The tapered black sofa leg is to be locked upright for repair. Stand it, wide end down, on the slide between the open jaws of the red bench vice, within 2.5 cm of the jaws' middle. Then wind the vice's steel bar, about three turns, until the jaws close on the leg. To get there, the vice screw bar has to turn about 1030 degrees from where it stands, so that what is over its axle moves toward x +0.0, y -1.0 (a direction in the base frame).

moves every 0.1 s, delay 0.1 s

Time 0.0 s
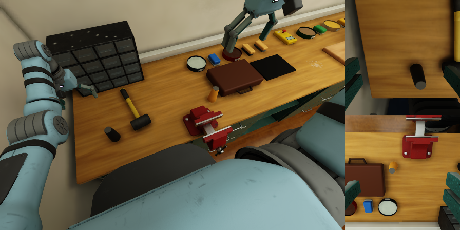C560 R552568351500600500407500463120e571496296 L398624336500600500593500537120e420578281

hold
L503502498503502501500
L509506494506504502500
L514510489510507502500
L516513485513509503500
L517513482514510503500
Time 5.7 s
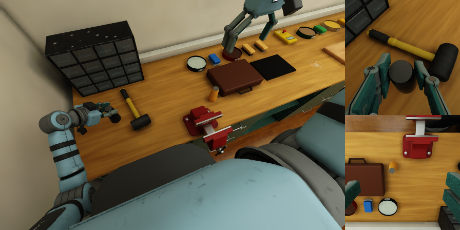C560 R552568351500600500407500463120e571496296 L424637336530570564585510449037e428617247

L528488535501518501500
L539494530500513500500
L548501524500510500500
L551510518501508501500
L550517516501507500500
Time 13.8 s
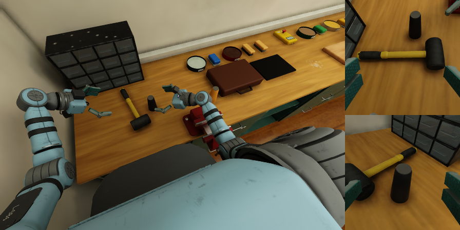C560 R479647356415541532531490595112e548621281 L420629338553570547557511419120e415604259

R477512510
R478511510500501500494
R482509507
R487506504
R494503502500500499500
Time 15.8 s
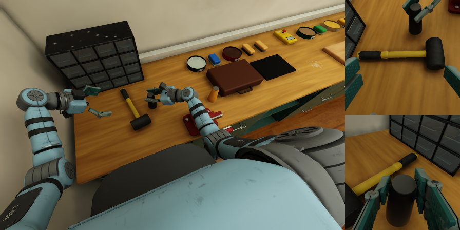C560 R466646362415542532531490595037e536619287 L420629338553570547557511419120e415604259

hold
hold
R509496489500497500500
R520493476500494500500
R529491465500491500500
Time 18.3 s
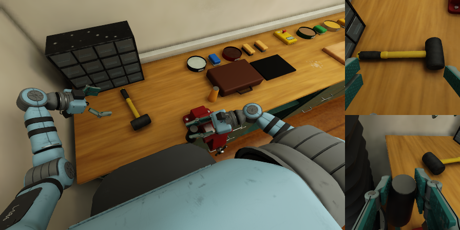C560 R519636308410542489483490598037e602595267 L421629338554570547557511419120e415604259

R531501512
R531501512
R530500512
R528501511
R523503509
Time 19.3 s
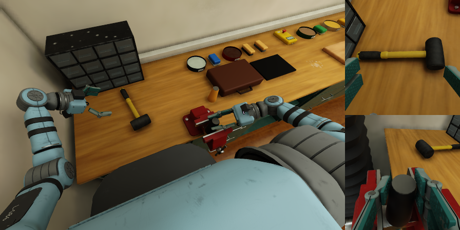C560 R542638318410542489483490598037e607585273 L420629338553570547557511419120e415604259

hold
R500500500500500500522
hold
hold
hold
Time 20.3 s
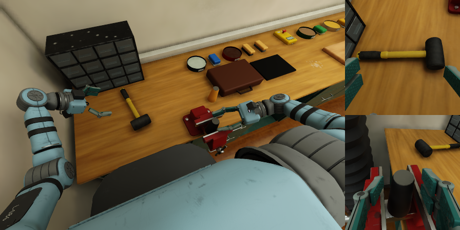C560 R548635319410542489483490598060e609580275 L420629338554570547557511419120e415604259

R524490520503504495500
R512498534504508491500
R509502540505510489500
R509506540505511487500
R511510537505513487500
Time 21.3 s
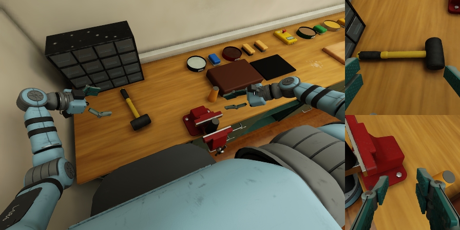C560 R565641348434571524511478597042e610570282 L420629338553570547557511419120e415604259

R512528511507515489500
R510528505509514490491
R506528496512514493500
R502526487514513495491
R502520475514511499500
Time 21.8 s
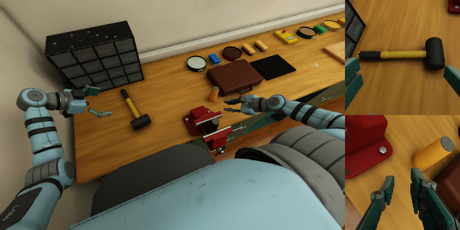C560 R570655350455574550530460587024e610578275 L420629338554570547557511419120e415604259

R505515465514511502492
R512513460513511504500
R516510460512511504496
R513508463513509506500
R509507468514508507495
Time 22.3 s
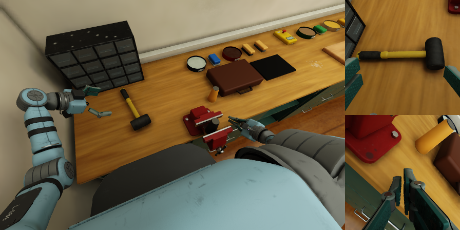C560 R575663332465557574548443567003e611582256 L420629338554570547557511419120e415604259

R505507470514506507500
R501508470514505508500
R496512466513502509500
R490516462512500511500
R483519460510497512500
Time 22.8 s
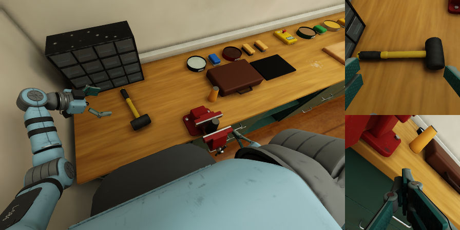C560 R576667314465530589562437546000e599596235 L420629338554570547557511419120e415604259

R479519461508495513500
R477516464505494514500
R479512470503495513500
R485507479502496510500
R491503488501497506500
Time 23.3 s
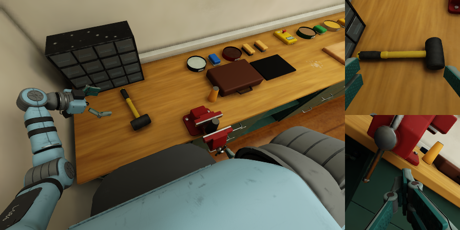C560 R565675294454509589574448543000e580611233 L420629338553570547557511419120e415604259

R496501495
hold
hold
hold
hold
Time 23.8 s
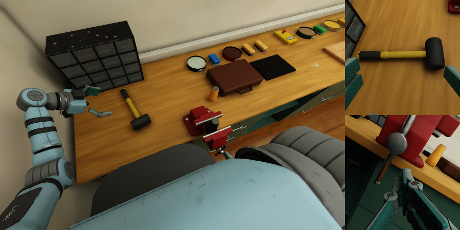C560 R563676292452507588575450545000e577613234 L420629338553570547557511419120e415604259

hold
R501500501
hold
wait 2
R495501504
R490504507
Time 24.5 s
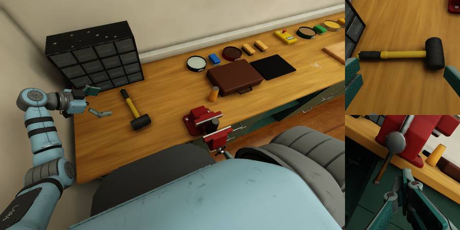C560 R564676293452507588574450545000e577613234 L420629338553570547557511419120e415604259

R487507505
R485510500
R478510495
R470507490
R462497485500499500500
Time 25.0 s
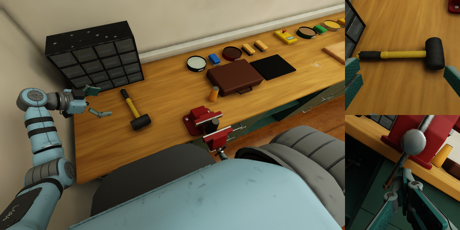C560 R556679294453507588575450544000e572617236 L420629338553570547557511419120e415604259

R458483483
R461466484
R472453488
R489447494
R505448501
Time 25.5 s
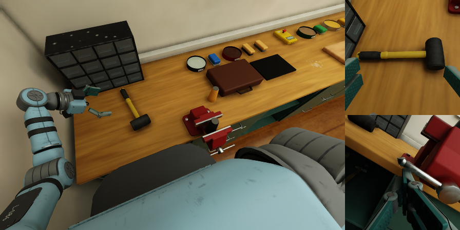C560 R538668287453508588575451545000e570607216 L420629338553570547557511419120e415604259

R522456509
R533469514
R541487518
R546503520
R543522519
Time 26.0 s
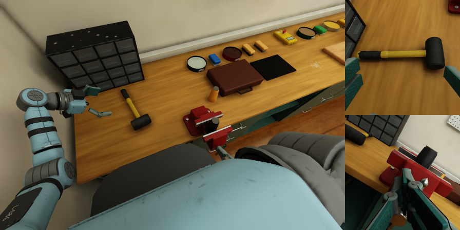C560 R550650292451508587574451546000e589593215 L421629338554570547557511419120e416604259

R537538516
R524549511
R509554505
R489549498
R473542491
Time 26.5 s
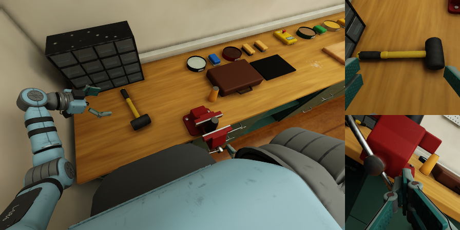C560 R564669298451505587574450545000e583609231 L420629338553570547557511419120e415604259

R461524486
R454509483
R454491482
R458474482
R469458486
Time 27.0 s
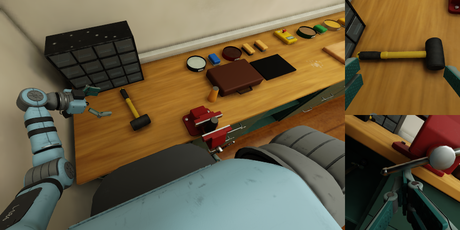C560 R545678291453507588575451544000e568615229 L420629338553570547557511419120e414604259

R481448492
R499448499
R515451505
R528464512
R538480516
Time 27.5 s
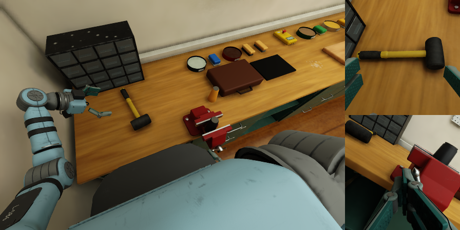C560 R541655290452509587574450546000e579598211 L421629338554570547557511419120e415604259

R544498519
R545515520
R539533517
R529545513
R513552507
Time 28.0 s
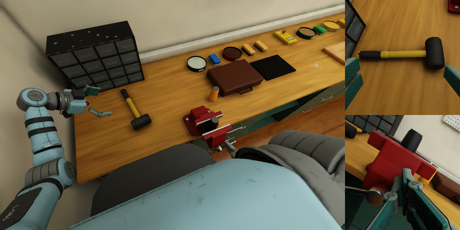C560 R560656298450506587574450546000e591598224 L421629338554570547557511419120e416604260

R496552501
R478546493
R465533488
R456517483
R452500481
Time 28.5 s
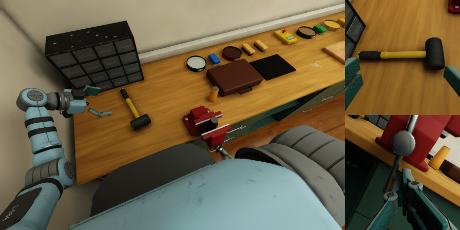C560 R556678297452505588575450544000e572617238 L420629338553570547557511419120e415604259

R455480482
R463464484
R476456489
R489455495 L499500499
R501459501
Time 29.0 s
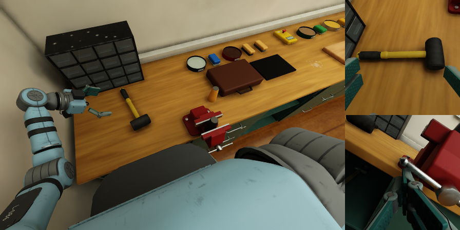C560 R537668290453508588575451545000e570608217 L420629338553570547557511419120e415604259

R510466504
R516475506
R519481508
R521487509
R523492510
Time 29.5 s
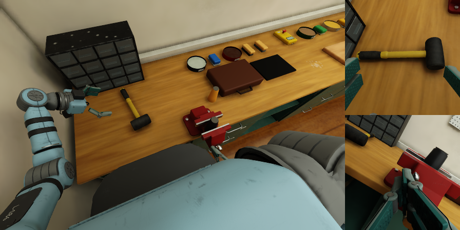C560 R543652292451508587574450546000e582596212 L421629338554570547557511419120e415604259

R524497510
R524502510
R522508510
R520511509
R516513507
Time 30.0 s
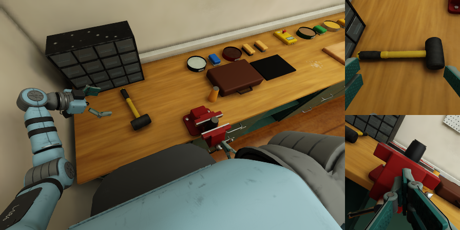C560 R554651297451507587574450545000e591594220 L421629338554570547557511419120e415604259

R513513505
R510512504
R508511503
R506510503
R504510502
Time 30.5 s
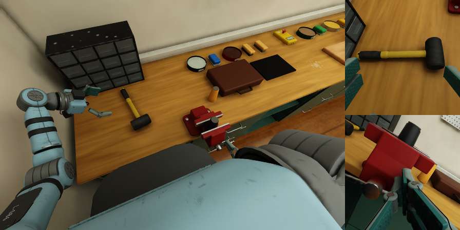C560 R560657300451506587574450545000e591599225 L421629338554570547557511419120e415604259

R504510501
R504510501
hold
hold
hold
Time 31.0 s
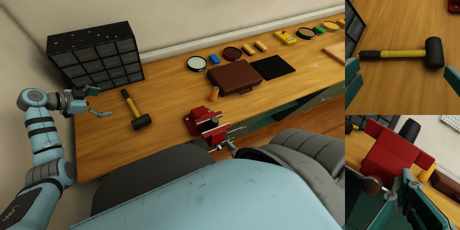C560 R562658301451504587574450544000e590601227 L421629339554570547557511419120e416605260

R500501499
R499495494497501499510
R504491482
R510490470499500500540
R515492463500500501540
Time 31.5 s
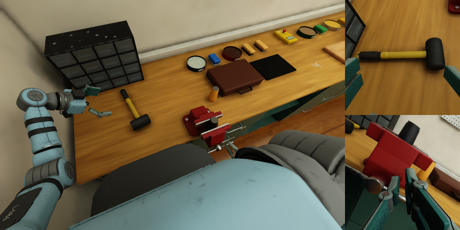C560 R562656294452507588574450545017e590597222 L420629338553570547557511419120e414604258

R516495463501500501540
R514497470501500500540
R511499481500500500530
R506500490
hold
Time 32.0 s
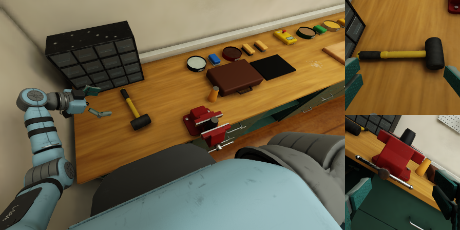C560 R569654280452507588575450545097e592591217 L420629338554570547557511419120e415604259

hold
hold
hold
hold
hold
hold
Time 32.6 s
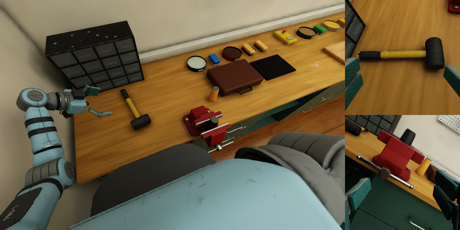C560 R569654280452507588575450545096e592591217 L420629338554570547557511419120e415604259

R500500499
hold
hold
hold
hold
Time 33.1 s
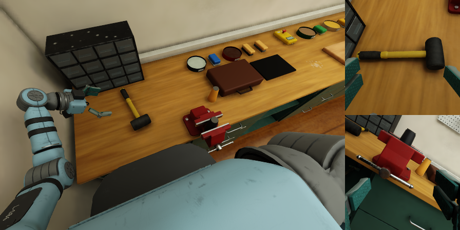C560 R569654280452507588575450545096e592591217 L420629338553570547557511419120e415604259

hold
hold
hold
hold
hold
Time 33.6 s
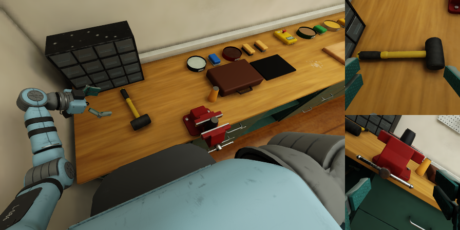C560 R569654279452507588575451545096e592591217 L420629338553570547557511419120e415604259

done
